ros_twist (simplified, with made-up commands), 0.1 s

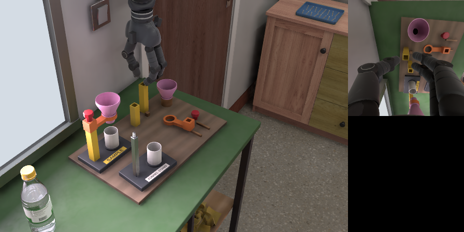R 646 -679 151, 1 0 -100, -81 59 -1, 30, tips 0 -27 176, 15 25 178, -15 26 178. Base. Camera 552 358 804, 0 -79 -62, -100 -1 2

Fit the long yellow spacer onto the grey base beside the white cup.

twist: {linear: {x: 0.001, y: 0.000, z: -0.029}, angular: {x: 0.00, y: 0.00, z: 0.00}}
gripper: {position: 0.030}
thumb: {thumb_x: 0.000, thumb_y: 0.000, thumb_z: 0.000}
index: {index_x: 0.000, index_y: 0.000, index_z: 0.000}
middle: {middle_x: 0.000, middle_y: 0.000, middle_z: 0.000}
cmd_vel: {linear: {x: 0.000, y: 0.000}, angular: {z: 0.00}}
